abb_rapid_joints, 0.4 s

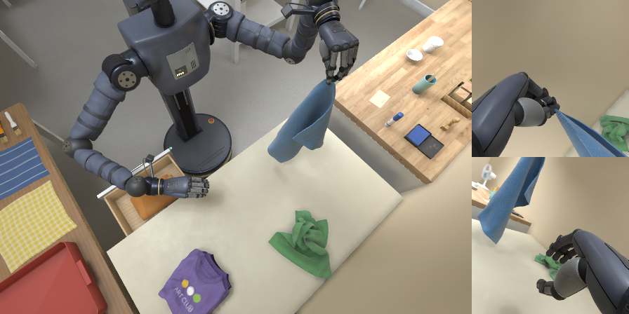R joints 13 62 -15 107 122 -36 -51, 524 -235 1002, 32 57 -75, 54 54 64, 44, tips 15 17 124, 21 76 125, 4 77 126, -12 77 121, -27 79 109. L joints 81 27 -17 96 52 -89 11, 616 186 1365, 54 -25 -81, -73 34 -59, 0, tips 13 -50 122, 22 -51 126, 3 -46 123, -13 -47 122, -28 -49 110. Torso joints 700. Base. Camera 780 -290 1839, -29 26 -92, 63 77 2
T_ROB_R: MoveAbsJ [12.9,62.1,-15.2,107.2,121.6,-36.3,-51.3], vmax, fine, tool0;
T_ROB_R: g_MoveTo 43.9;
T_ROB_R: Set_thumb [15.4,17.4,124.3];
T_ROB_R: Set_index [20.9,76.1,125.1];
T_ROB_R: Set_middle [4.0,76.5,125.5];
T_ROB_R: Set_ring [-12.4,76.9,121.5];
T_ROB_R: Set_little [-27.2,78.9,109.4];
T_ROB_L: MoveAbsJ [80.7,27.2,-16.8,96.4,51.5,-88.9,11.4], vmax, fine, tool0;
T_ROB_L: g_MoveTo 0.0;
T_ROB_L: Set_thumb [13.0,-50.0,122.1];
T_ROB_L: Set_index [22.3,-51.4,125.9];
T_ROB_L: Set_middle [2.8,-45.6,123.2];
T_ROB_L: Set_ring [-12.7,-46.8,121.9];
T_ROB_L: Set_little [-27.6,-48.5,109.5];
Set_torso [700.4];
Set_base [0.0,0.0,0.0];

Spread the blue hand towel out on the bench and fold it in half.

T_ROB_R: Set_thumb [15.5,17.1,124.3];
T_ROB_R: Set_index [20.9,75.9,125.9];
T_ROB_R: Set_middle [4.1,76.7,125.6];
T_ROB_R: Set_ring [-12.4,76.7,121.5];
T_ROB_R: Set_little [-27.2,78.8,109.4];
T_ROB_L: MoveAbsJ [80.7,27.2,-16.8,96.3,51.6,-88.9,11.4], vmax, fine, tool0;
T_ROB_L: Set_thumb [19.6,-78.4,105.3];
T_ROB_L: Set_index [18.8,-30.0,115.3];
T_ROB_L: Set_middle [4.9,-39.0,119.2];
T_ROB_L: Set_ring [-12.7,-47.1,121.9];
